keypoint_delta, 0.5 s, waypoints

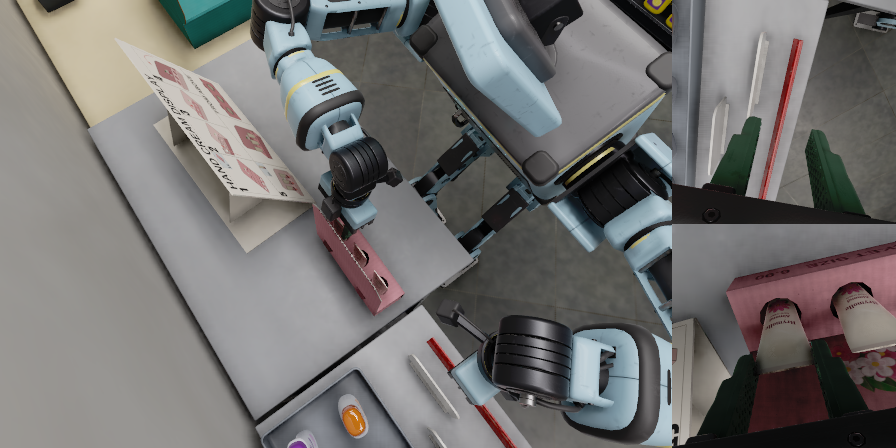R -15 806 294, -16 98 -10, 57 1 -82, 43. L 186 671 22, 0 100 0, 83 0 56, 36. Base. Camera 920, -3 94 34, 100 3 0

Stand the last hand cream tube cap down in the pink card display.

R500502500493501510507501488 L500500500 B500500500
